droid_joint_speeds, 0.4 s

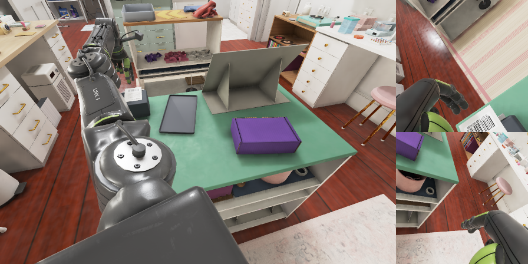R joints 102 59 -85 114 91 -66 18, 462 -173 936, 0 0 -100, 77 64 0, 96, tips 15 -12 123, 24 104 125, 6 106 126, -10 40 66, -21 39 60. L joints 73 97 -62 26 79 -76 5, 120 861 855, -7 -27 -96, -23 -93 28, 47, tips 15 -15 124, 24 -77 126, 6 -78 125, -10 -40 66, -21 -39 59. Torso joints 263. Base. Head 62 45. Camera 57 74 1240, 33 62 -71, 88 -47 0

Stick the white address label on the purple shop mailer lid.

[0.00, 0.00, 0.00, 0.00, 0.00, 0.00, 0.00, 0.00, 0.000, 0.000, 0.000, 0.000, 0.000, 0.000, 0.000, 0.000, 0.000, 0.000, 0.000, 0.000, 0.000, 0.000, 0.000, 0.01, 0.01, -0.04, 0.04, 0.03, 0.00, 0.03, 0.51, 0.000, 0.000, 0.000, 0.000, 0.000, 0.000, 0.000, 0.000, 0.000, 0.000, 0.000, 0.000, 0.000, 0.000, 0.000, 0.000, 0.000, 0.000, 0.000, 0.00, 0.00]
